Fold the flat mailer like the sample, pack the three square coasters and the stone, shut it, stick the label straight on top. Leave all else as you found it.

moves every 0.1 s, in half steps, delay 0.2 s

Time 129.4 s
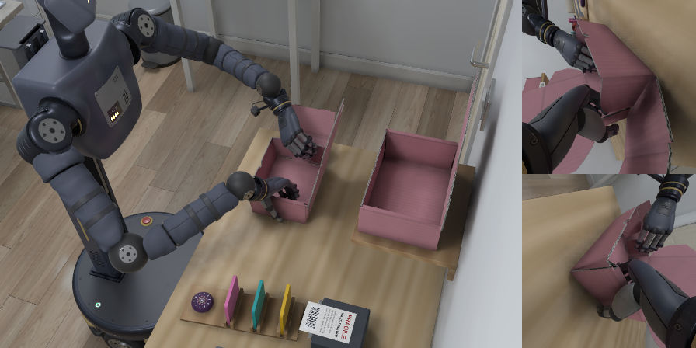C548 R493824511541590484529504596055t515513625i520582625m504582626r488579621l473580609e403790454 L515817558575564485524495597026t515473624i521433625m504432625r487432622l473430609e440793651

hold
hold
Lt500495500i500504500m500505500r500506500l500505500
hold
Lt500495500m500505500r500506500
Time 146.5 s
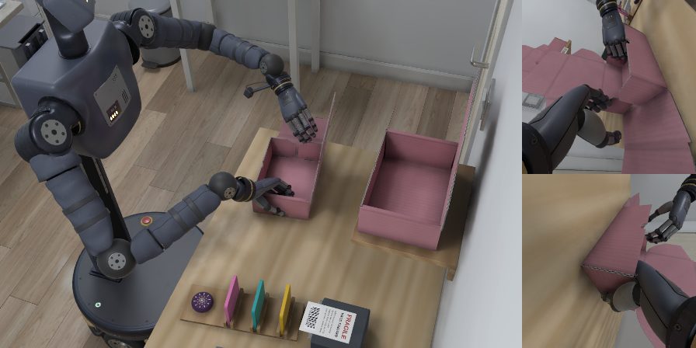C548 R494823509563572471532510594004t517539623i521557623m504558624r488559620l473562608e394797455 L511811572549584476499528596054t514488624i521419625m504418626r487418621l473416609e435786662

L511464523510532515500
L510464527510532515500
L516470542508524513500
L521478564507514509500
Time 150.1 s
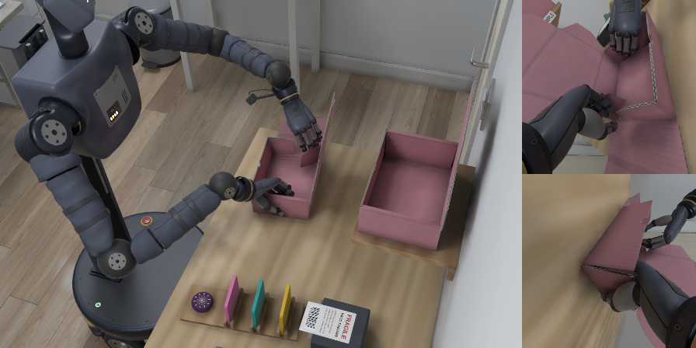C548 R494824509563572471532510594004t516539623i521558623m504558624r488559620l473562608e395797455 L511816562529595491471517594014t515468624i521439625m504439625r487438621l473436609e446785653

L505504475498462500500
L507504477495464497500
L509506477493464495500
L511506476493464493500
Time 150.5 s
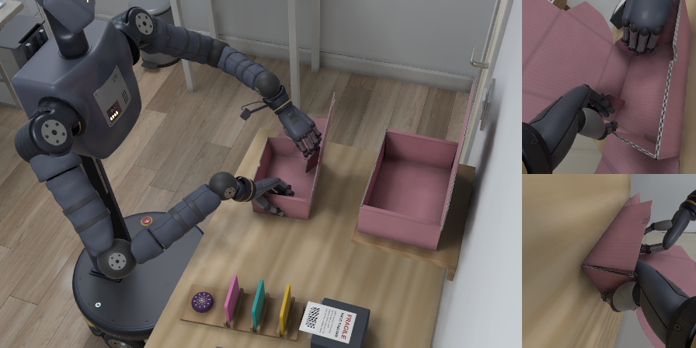C548 R494824509563572471532510594004t516539623i521558623m504558624r488559620l473562608e395797455 L510816557530595499446518582014t515468625i521439625m504439626r487438621l473436609e445792646

L511506476493464493500m499498500
L509504481493470493500
L505502495498494498500
L502500512505522503500m500499500
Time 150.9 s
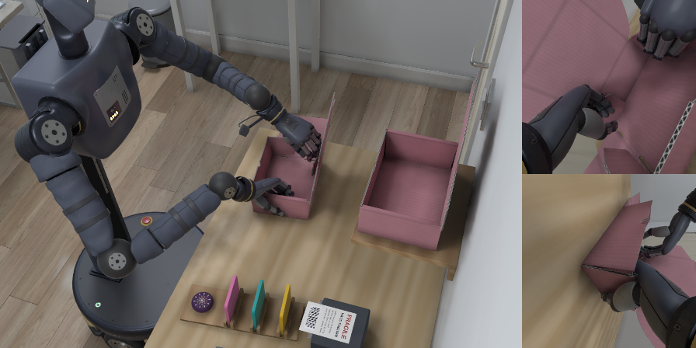C548 R494824509563572471532510594004t516539623i521558623m504558624r488559620l473562608e395797455 L512817553535594501428525565014t515468625i521439625m504439625r487438621l473436609e442800637

L503496522507534505500
L501496522507538507500
L503494522507538507500
L505492524505538503500
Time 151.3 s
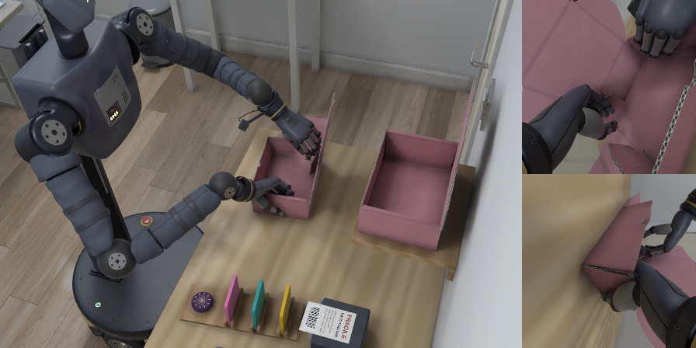C548 R494824509563572471532510594004t516539623i521558623m504558624r488559620l473562608e395797455 L511816555533594499438523575014t515468625i521439625m504438625r487438621l473436609e443797640

L507490523503538504500
L509490523503538504500m501500500
L513486522500538502500
L515482522498538500500
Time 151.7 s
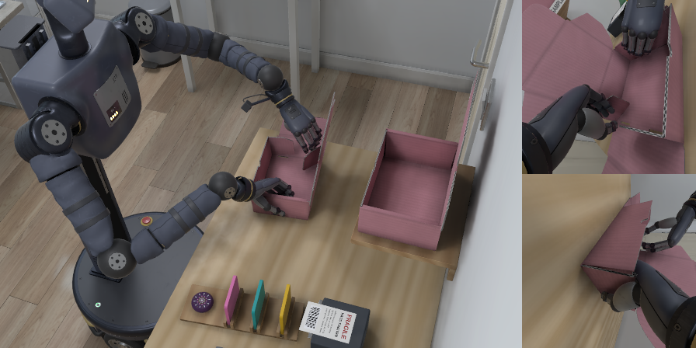C548 R494824509563572471532510594004t516539623i521558623m504558624r488559620l473562608e395797455 L511813560530595493461519590014t515468625i521439625m504438625r487438621l473436609e446788650

L515480522498538500500
L517476524496538501500
L526472529498538502500
L533468534498536500500
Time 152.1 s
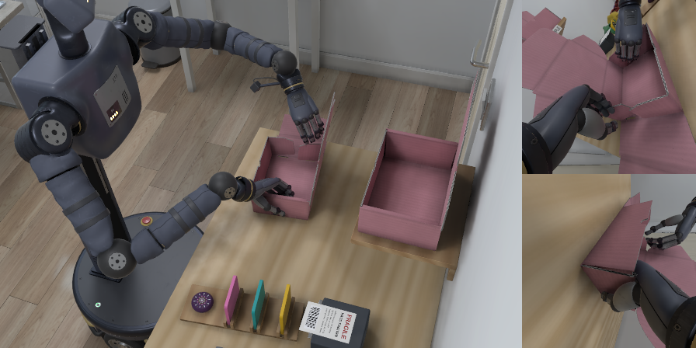C548 R494824509563572471532510594004t516539623i521558623m504558624r488559620l473562608e394797455 L513808565527595485487519597014t515468625i521439625m505438625r487438621l473436609e448781654

L523478521498524500500m499500500
hold
hold
L506504497
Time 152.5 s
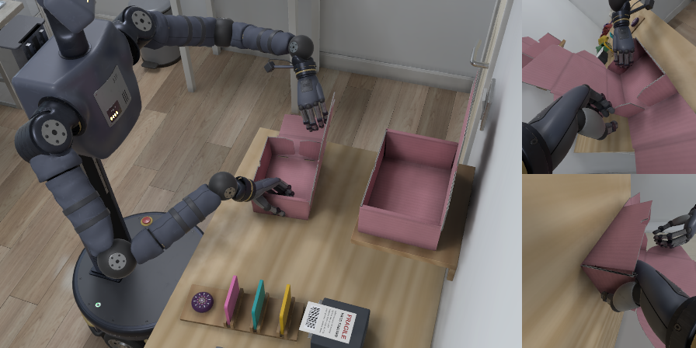C548 R494824509563572471532510594004t516539623i521558623m504558624r488559620l473562608e394797455 L517802571523595478507521597014t515468625i521439625m504438625r487438621l473436609e452777653

L505504503t500504500i500496500m500496500r500496500l500496500
L505508536499506496500t500513500i500488500m500488500r500487500l500488500
L503512570499512492500t500519500i500481500m500482500r500481500l499484500
L502514589499516492500m500485500l500487500
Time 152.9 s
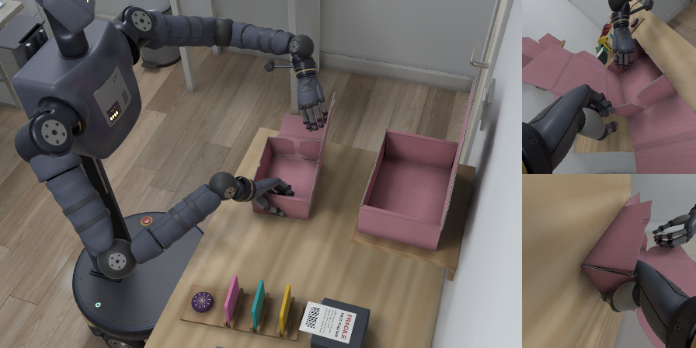C548 R494824509563572471532510594004t516539623i521558623m504558624r488559620l473562608e394797455 L517802571523595477508521597018t515470625i521436625m504436625r487436622l473434609e452777653

L502514589499516492500l500492500
L506518586499514492500l500495500
L509524584499510494500
L515534579502506498500
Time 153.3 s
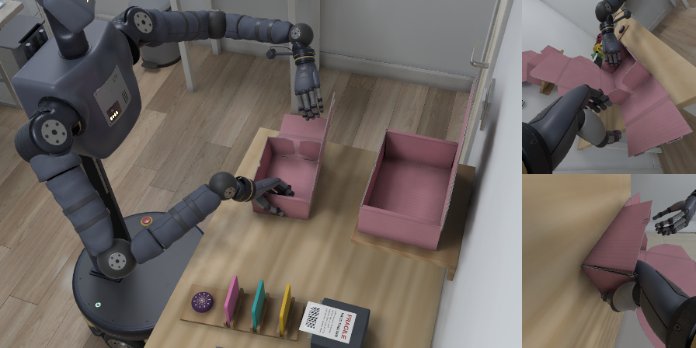C548 R494824509563572471532510594004t516539623i521558623m504558624r488559620l473562608e394797455 L516804590527592473520521596052t515487625i521419625m504419625r487419622l472418610e445775662

L520542576
L522546572e495496507
L521548566500500500500
L516554544496500501500
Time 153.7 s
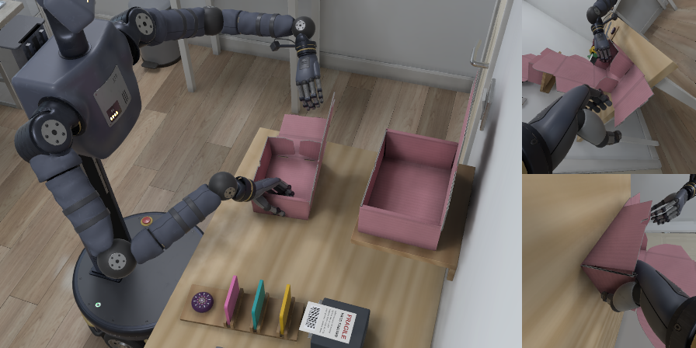C548 R494824509563572471532510594004t516539623i521558623m504558624r488559620l473562608e394797455 L519811607528592472524521595053t515487624i521419625m504419625r487419622l472416610e441774666

L511564521492500503500
L507570505493500505500
L506568497490500503500
L502550486480500505500
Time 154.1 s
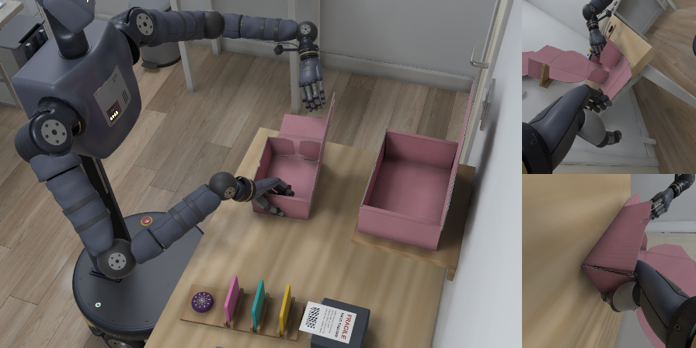C548 R494824509563572471532510594004t516539623i521558623m504558624r488559620l473562608e394797455 L521823615528591468524525594053t515487625i521419625m504419625r487419622l472416610e441777665

L498530474473500508500
L498500470473500510500
L496474468477500507500
L495454464481500507500m501494501
